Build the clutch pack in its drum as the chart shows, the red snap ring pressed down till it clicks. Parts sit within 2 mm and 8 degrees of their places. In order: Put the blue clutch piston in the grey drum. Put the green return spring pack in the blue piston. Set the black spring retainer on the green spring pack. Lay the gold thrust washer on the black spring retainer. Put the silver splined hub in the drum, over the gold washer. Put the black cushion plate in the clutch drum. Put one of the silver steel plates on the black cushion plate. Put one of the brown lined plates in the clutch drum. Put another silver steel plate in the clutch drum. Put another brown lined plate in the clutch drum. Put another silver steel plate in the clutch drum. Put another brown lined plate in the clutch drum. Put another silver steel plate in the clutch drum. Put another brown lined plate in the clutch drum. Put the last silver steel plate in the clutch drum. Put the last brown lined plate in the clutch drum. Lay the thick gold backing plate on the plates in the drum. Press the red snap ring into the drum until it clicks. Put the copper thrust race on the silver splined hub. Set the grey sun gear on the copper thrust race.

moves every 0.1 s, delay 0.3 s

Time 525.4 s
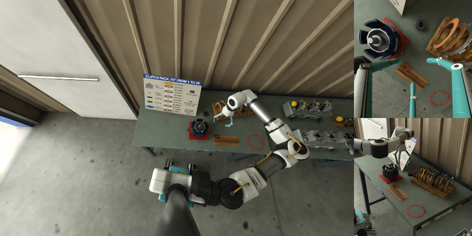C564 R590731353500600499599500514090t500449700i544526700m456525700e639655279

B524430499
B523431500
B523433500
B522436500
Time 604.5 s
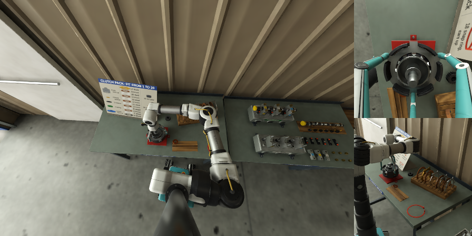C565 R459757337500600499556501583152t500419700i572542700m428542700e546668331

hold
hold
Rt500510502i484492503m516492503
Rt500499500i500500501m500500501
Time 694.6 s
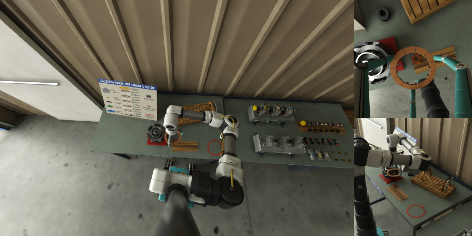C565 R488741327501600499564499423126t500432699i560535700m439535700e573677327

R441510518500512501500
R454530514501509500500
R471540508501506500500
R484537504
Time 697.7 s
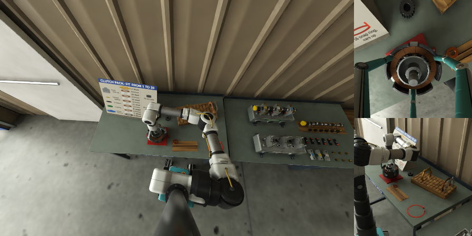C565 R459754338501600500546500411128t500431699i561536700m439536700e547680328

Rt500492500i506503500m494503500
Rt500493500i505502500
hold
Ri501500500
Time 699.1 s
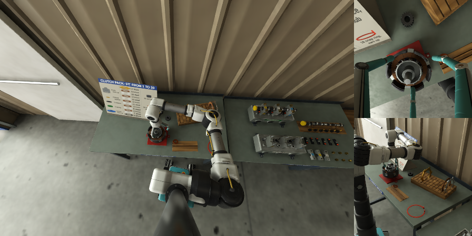C565 R467744342500600500553500415119t500435699i557533700m442533700e556674330

R567484530500481499500t500512500i490494500m510494500
R566484530499481500500t500512500i490494500m510494500
R566484531500481500500t500512500i490494500m511494500
R566484531500481500500t500512500i489494500m511494500
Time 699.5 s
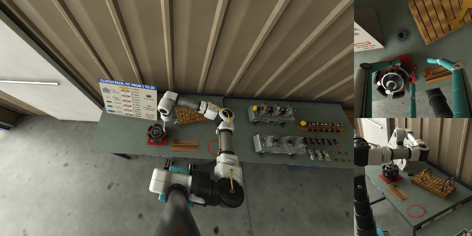C565 R489738352500600500570500428084t500453699i543525700m457525700e577668328

R566484531500481500500t500512500i489494500m511494500
R566484531500482499500t500512500i489494500m511494500
R566484531500482499500t500512500i489494500m511494500
R566484530500482499500t500505500i490494500m510494500
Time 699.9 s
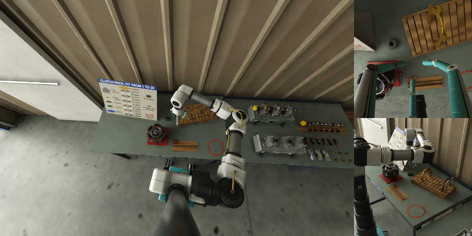C565 R507734360500600500581500441057t500468700i531518700m469518700e588665324

R567484530500481500500t500504500i495497500m505497500
R567484530500481500500i498499499m502499499
R567484531500481500500t500508498i494496497m506496497
R566484531500481500500t500501500i499499500m501499500
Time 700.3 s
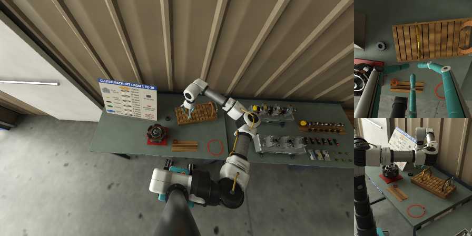C565 R529729370500600500592500460024t500482700i516509700m484509700e602661318

R566484531500481500500t500498500
R566484530500481500500
R566484530500481499500
R566484530501481499500
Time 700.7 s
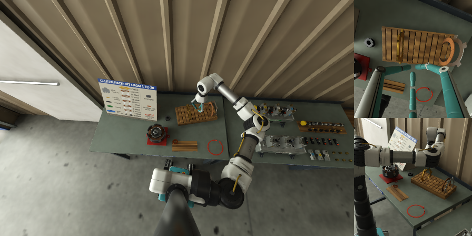C565 R550725380500600500598500479016t500486699i513507699m487507699e609658313

R565485530501481499500
R562492529501482500500
R556504525500484500500
R539526518500489500500
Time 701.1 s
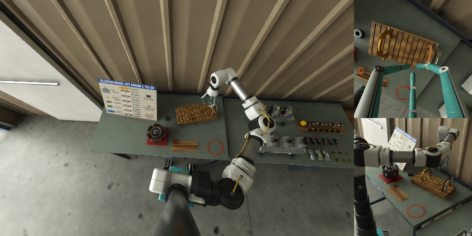C565 R570720389500600500600500498020t500483699i514508699m486508699e612654311

R522544510t500502500i498499500m502499500
R508551503501497499500t500501500i497498499m503499499
R502548500t500506498i492495497m508495497
R500540499t500499500i499500500m501500500
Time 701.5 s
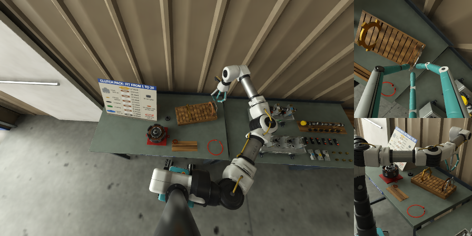C565 R585721396499600500599501513020t500483699i514508699m486508699e611654311

R499533498t500503499i496498499m503498499
R498528499t500499502i503502502m497502502
R498523499t500501500i499499500m501499500
R498515499t500504499i494496498m506496498
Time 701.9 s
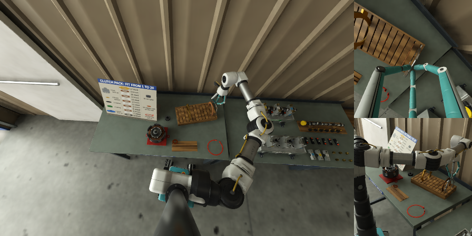C565 R587737397500600500599500516011t500486698i509505698m491505698e611662311

Rt500500501i502501501m498501501
R498502499t500498501
hold
hold
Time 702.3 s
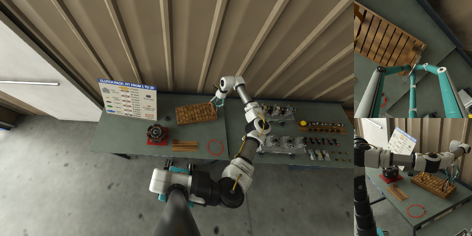C565 R587744397500600500599500516007t500488698i508504698m492504698e611665311

hold
Rt500502500i497498500m503498500
Rt500505500i495497500m505497500
Ri495497500
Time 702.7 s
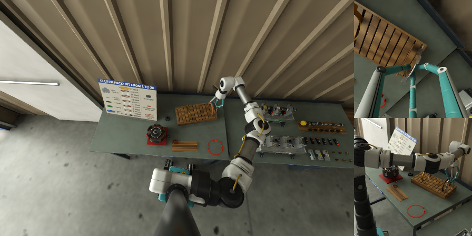C565 R587745397500600500599500516014t500486699i511506700m488507700e610665311

Rt500505500i495497500m505497500
Rt500505500i495497500m505497500
Rt500505500
Rt500501499i497498498m503499498
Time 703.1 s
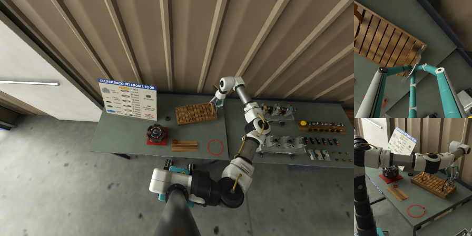C565 R587745397500600500599500516002t500492699i506503700m494503700e610665311

Rt500505498i492495496m508496496
Rt500509496i487492494m513493494
Rt500510496i486492494m513493494
R499497498m513493494
R499488498
R499476498
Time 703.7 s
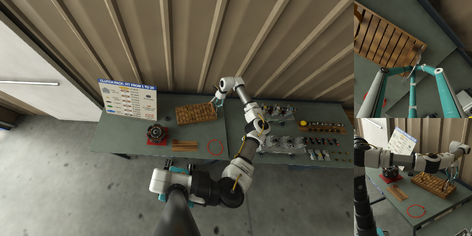C565 R587745397500600500599500516000t500494699i504502700m496502699e610665311

R499458498
R499447493
R502450475
R506464454
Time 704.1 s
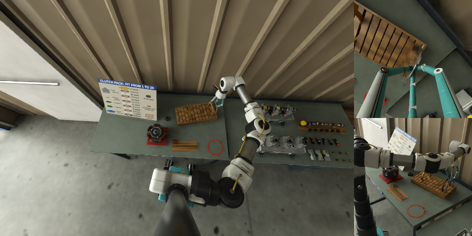C565 R587742397500600500599500515000t500495699i504502700m496502699e611663310

R510479437
R512489427
R510495423
R506498422
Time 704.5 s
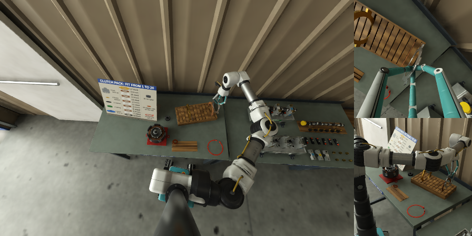C565 R589729390500600501599500516000t500495699i504502700m496502699e620658302

R494500424499501500500
R479502429498502500500
R461504439
R446506449499503500500
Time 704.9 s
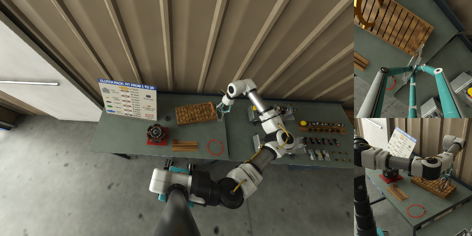C565 R591727371500600501599499516000t500495699i504502700m496502699e630658290

R436508457499503500500
R431508461499504500500
R430508463499504500500
R430508464499504501500
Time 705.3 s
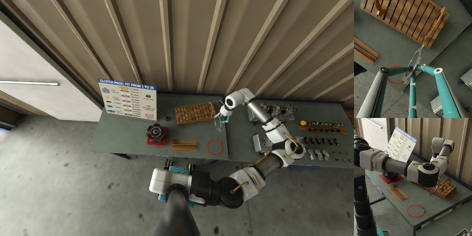C564 R580729350501600501599499513000t500495698i504502700m496502699e635660282

R430508464499504501500e479509529
R430508464500504501500e475509532
R430508464500504500500e471509536
R430508464500504500500
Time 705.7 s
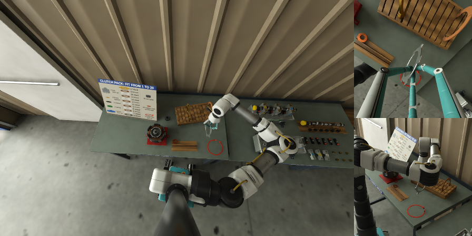C564 R560732339501600500600499509000t500495698i504501700m496502699e630663290

R430508464500504500500
R429508464500504501500
R429508464500504501500
R431509464500504501500
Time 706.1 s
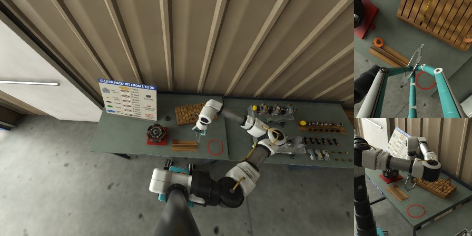C564 R539735329501600500600499505000t500495698i504501700m496502699e620666302

R442515469
R455522476
R472524485
R485522491500501500500
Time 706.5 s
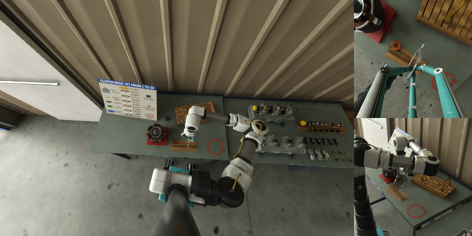C564 R521737320500600500600500501000t500495698i504501700m496502699e608670312

R494514496
hold
hold
R499500499
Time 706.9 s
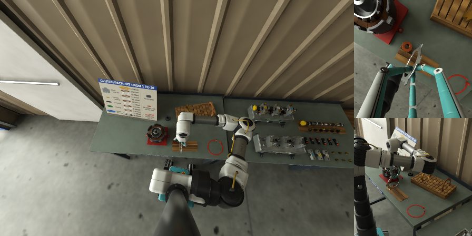C565 R510745314500600500600500500000t500495698i504501700m496502699e598677317

hold
hold
R507500499t500507498i489494495m511494495
R515501499t500501499i496498497m504498497
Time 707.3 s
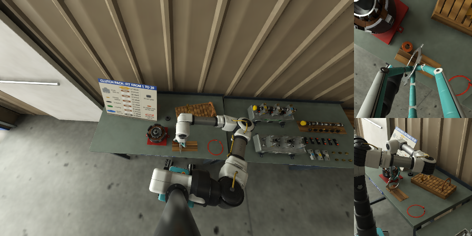C565 R510746314500600500600500499000t500495698i504501700m496502699e598677317

R522502499t500495500i504503499m496503499
R526504498t500493501i506505500m494504500
R528506499
R530510499m497502501
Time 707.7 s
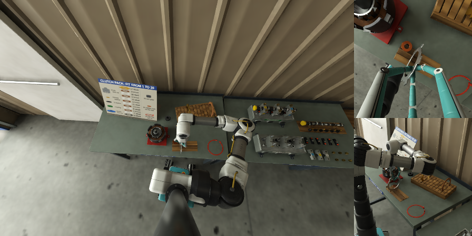C565 R513747314500600500600500499000t500494699i505502699m495502699e602677315

R534516499
R538522499i501500500
R539529499
R537535499
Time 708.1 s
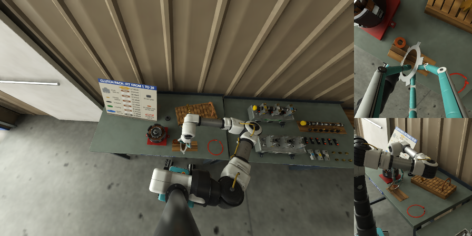C564 R521749314500600500600500499011t500488700i510506700m490506699e611677309

R532540499
R526543499
R520540499
R514533499t500497500i502501500m497501500
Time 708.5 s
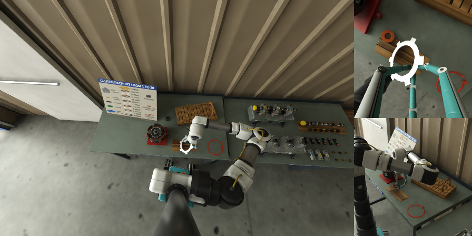C564 R531756313500600500600500499012t500488700i511507700m489506699e618678301

R507521499t500492500i507504500m492504500e507503490
R503511499t500489499i508505500m490505500
Ri506503500m494503500
Rt500498500
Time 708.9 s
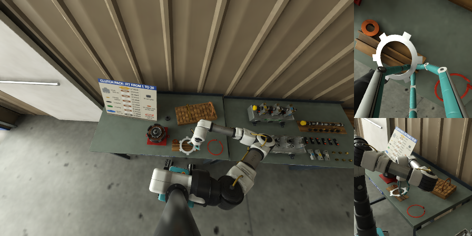C564 R538769313500600500600500499015t500486700i512507700m488507700e623682293

hold
R499498500
R496490500
R493482500500499500500t500498500i502501500m498501500
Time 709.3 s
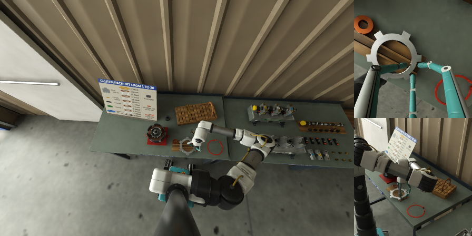C564 R539772313500600500600500499034t500476699i520511700m480511700e624682293

R486483499500494500500t500492500i507504500m493504500
R481488499500487500500t500487500i512507500m489507500
R477495499500482500500t500484500i514508500m486508500
R476499500500478500500t500484500i515509500m485509500
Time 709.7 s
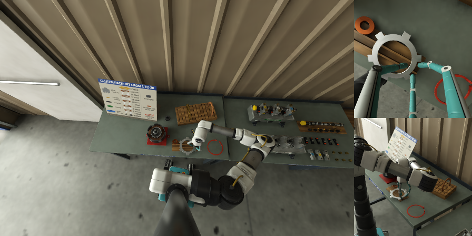C564 R538769314500600500600500500036t500475700i521512700m479512700e623681294

R477500500500476500500t500484500i515509500m485509500
R477501499500476500500t500484500i515509500m485509500
R478501499500477500500t500483500i515509500m485508500
R480501499500478500500t500483500i515508500m485508500
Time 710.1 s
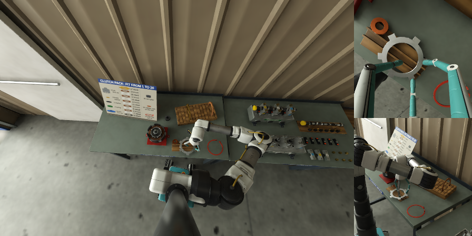C564 R533767314500600500599500514071t500457700i536521700m464521700e619681298

R483500500500482500500t500483500i515508500m485508500
R487500499500486500500t500484499i515508499m485509499
Rt500484499i514509499m486509499
Rt500484500i514508500m486508500
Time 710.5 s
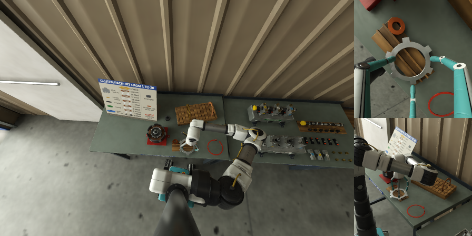C564 R526768314500600500591500541123t500432700i559534700m441533700e613682305

hold
Ri504502500m496502500
hold
hold
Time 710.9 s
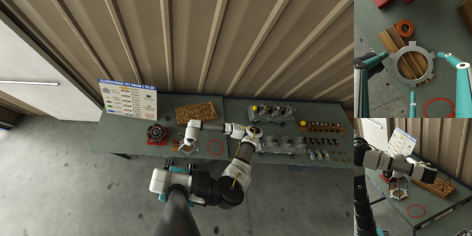C564 R524768314500600500587500549168t500409699i578545700m422545700e611682306

R498506500
R497513500500500499500
R497518499
R498517499
R499512499
R499506499
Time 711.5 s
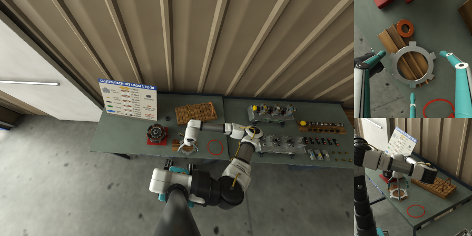C564 R524770314500600500587500549172t500407700i580546700m420546700e610683306

hold
Rt500502500i498499500m503499500
Rt500508500i493496500m507496500
Rt500512500i490494500m510494500
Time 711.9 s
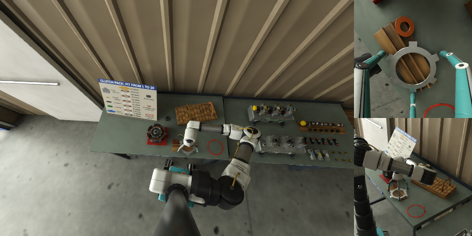C564 R524774314501600500587500549172t500407700i580546700m420546700e610685306

Rt500512500i490495500m510494500
Ri501501500m499501500
Rt500507502i489494503m511494503
Rt500514503i476486504m524485504
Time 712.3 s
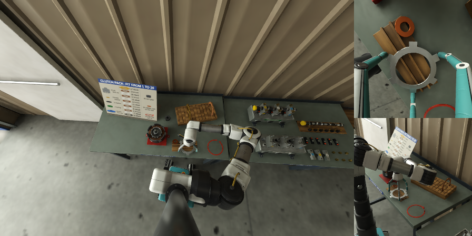C564 R524774314501600500587500549156t500415700i573542700m427542699e610685306

Rt500521503i467480503m534479503
R499497499t500522503i468482503m532482503
R499489499i469483503
R497477500500499500500
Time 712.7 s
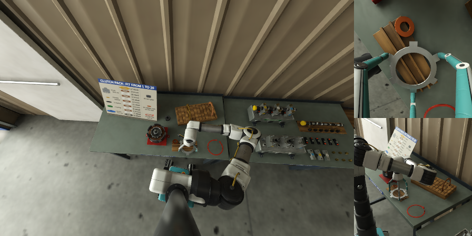C564 R524774314500600500587500549152t500418700i572541700m428541700e610685306

R493460502
R487445504500497500500
R476437507500496500500
R465436510500493500500
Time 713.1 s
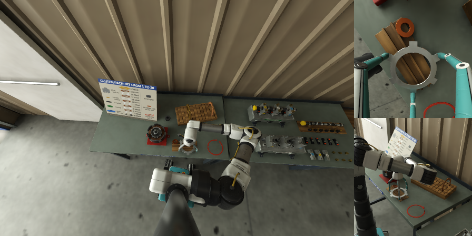C564 R523770314500600500587500550152t500418700i571541700m428541700e610683307

R453442514500491500500
R443450518500489500500
R436459521500487500500
R431465522500487500500
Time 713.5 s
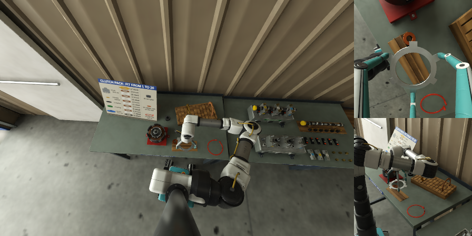C564 R517753316500600500585500553152t500418700i571541700m428541700e606677312

R429469523500486500500m532484503
R428471523500486500500
R428472523500486500500
R428475523500486500500
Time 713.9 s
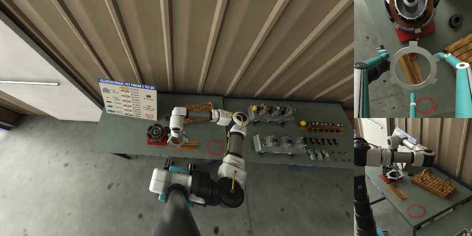C565 R499741323500600500577500564152t500418700i571541700m428541700e589670323

R428484523501486500500
R430496522501486501500
R441518518501488501500
R455536514501491501500
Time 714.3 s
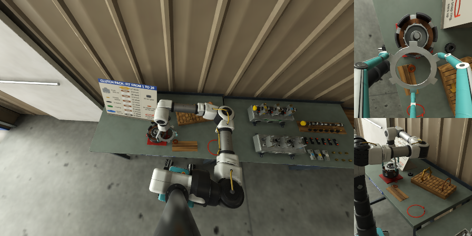C565 R478733330501600499567500574152t500419700i571541700m429542700e568666330

R472543508
R485538504i469484503m532483503
R493525501
hold
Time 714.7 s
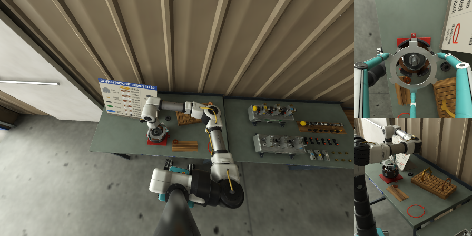C565 R461739336501600499557500582152t500419700i571541700m429542700e551665332

hold
hold
hold
R500499499
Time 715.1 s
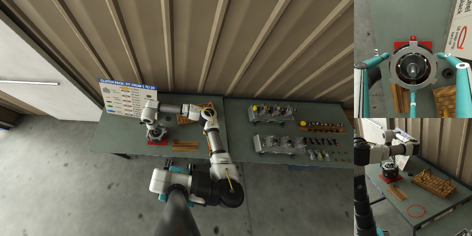C565 R459747337500600500556500583152t500419700i571541700m429542700e547670331

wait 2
R500500499
R500502499499499499500i468485503
R500503499
R500504499
R500506499
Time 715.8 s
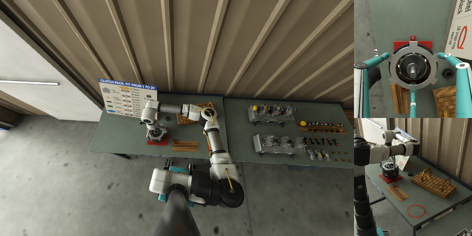C565 R459747337500600500556500583152t500419700i571542700m429542700e547670331

R500508499
R500510499
R500511499
R499512499
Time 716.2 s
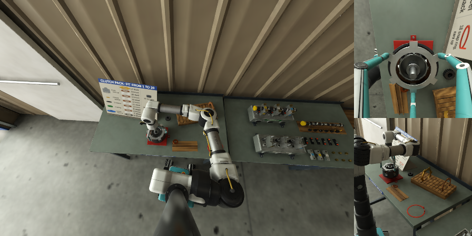C565 R459749337501600499556500583152t500419700i571542700m428542699e547671331

R499512499
R499509499
hold
R500502499
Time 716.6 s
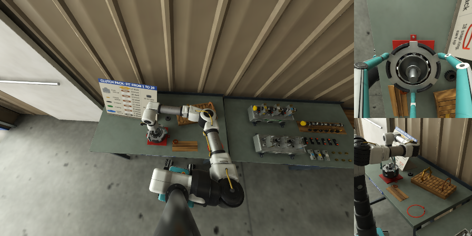C565 R459753337501600499556500583152t500419700i571542700m428542699e547673330

hold
hold
hold
hold
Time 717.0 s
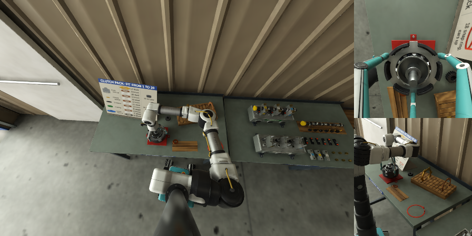C565 R459755337501600499556500583152t500419700i571542700m428542699e547674330

hold
Ri469483503m532484503
R500499499
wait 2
Rt500511502i484492503m516492503
Rt500501500i499500500m499500500
Rt500499500i501500500
Rt500498500i501501500m499501500
Rt500498500i501501500m499501500
Rt500498500i501501500m498501500
Rt500494500i505503500m495502500
Rt500494500i504502500
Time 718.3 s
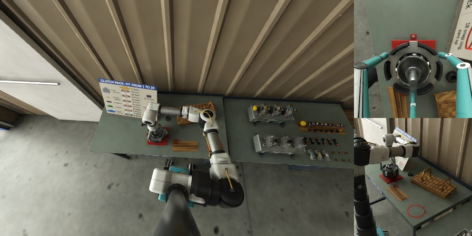C565 R459755337501600499556500583157t500416699i574543699m426543699e547674330

hold
hold
R500493499
R500481500
R505465502500501500500
